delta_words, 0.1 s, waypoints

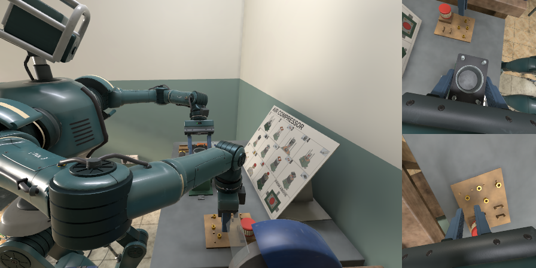R 62 434 419, 0 100 0, 6 0 100, 22. L -8 349 669, 2 82 -57, -100 0 -4, 58. Base. Camera 497, 0 38 93, 100 1 0

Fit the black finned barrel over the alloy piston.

R left 1 up 1 tipaway 0 L left 1 down 20 away 1 tipaway 0 close 8 B500500500
